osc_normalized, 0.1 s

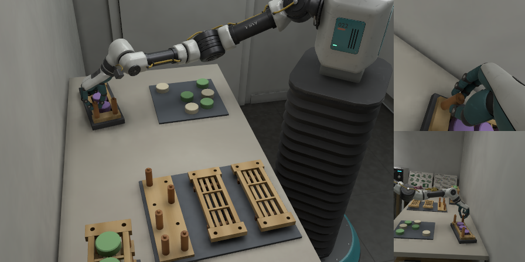R 448 -746 90, 3 -4 -100, 64 -76 5, 11, tips 15 32 124, 23 60 125, 6 57 125, -10 43 56, -22 42 51. Base. Camera 1356 127 912, -70 -36 -61, -46 89 1

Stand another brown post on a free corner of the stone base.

[0.000, 0.000, 0.000, 0.000, 0.000, 0.000, 1.00, 0.000, -0.062, 0.012, 0.006, 0.025, 0.006, 0.000, 0.013, 0.006, 0.000, 0.000, 0.000, 0.000, 0.000, 0.000, 0.000, 0.000, 0.000]
